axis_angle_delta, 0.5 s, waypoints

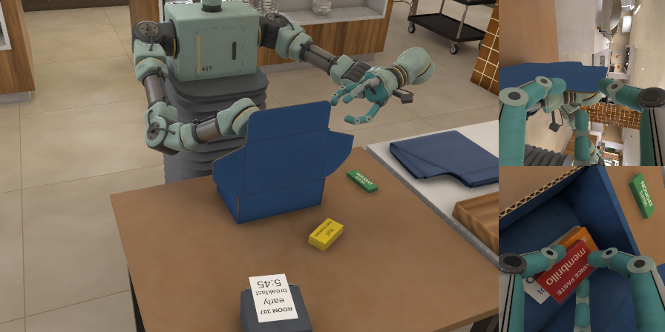R 570 43 72, 1 57 -82, 87 40 29, 36, tips 0 -30 147, 14 8 142, -28 17 147. L 651 133 304, 17 -95 -26, 49 -14 86, 45, tips 0 31 147, 26 -15 146, -27 -15 147. Base. Camera 1517 -486 815, -76 33 -56, 37 93 4

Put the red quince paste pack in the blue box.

right position: 0.0 -0.1 0.7; rotation: -0.08 0.87 -0.48 0.1; gripper: 3.5; thumb: 0.0 0.0 0.0; index: 0.0 0.0 0.0; middle: 0.0 0.1 0.0
left position: -0.3 -1.3 -0.1; rotation: 0.97 0.20 -0.13 0.1; gripper: 3.4; thumb: 0.0 -0.6 0.0; index: -0.4 0.2 0.1; middle: 0.5 0.3 0.0
base: 0.0 0.0 0.0
